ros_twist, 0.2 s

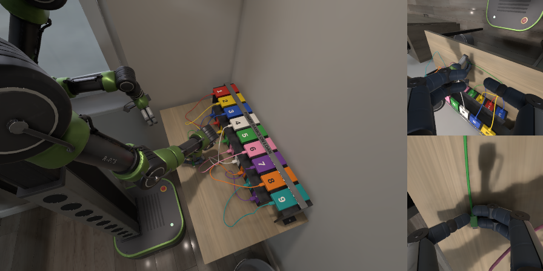R 366 -1 1, 0 0 -100, 100 -9 0, 6, tips 0 -16 128, 12 4 131, -12 10 130. L 231 155 199, 24 -53 -81, 0 84 -55, 25, tips 0 22 129, 12 -21 130, -12 -21 131. Base. Camera 254 -455 910, 20 54 -82, 94 -33 1

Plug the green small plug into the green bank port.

right_twist: {linear: {x: -0.001, y: 0.004, z: 0.042}, angular: {x: 0.00, y: 0.00, z: 0.00}}
right_gripper: {position: 0.000}
right_thumb: {thumb_x: 0.000, thumb_y: 0.000, thumb_z: 0.000}
right_index: {index_x: 0.000, index_y: 0.000, index_z: 0.000}
right_middle: {middle_x: 0.000, middle_y: 0.000, middle_z: 0.000}
left_twist: {linear: {x: 0.000, y: 0.000, z: 0.000}, angular: {x: 0.00, y: 0.00, z: 0.00}}
left_gripper: {position: 0.025}
left_thumb: {thumb_x: 0.000, thumb_y: 0.000, thumb_z: 0.000}
left_index: {index_x: 0.000, index_y: 0.000, index_z: 0.000}
left_middle: {middle_x: 0.000, middle_y: 0.000, middle_z: 0.000}
cmd_vel: {linear: {x: 0.000, y: 0.000}, angular: {z: 0.00}}
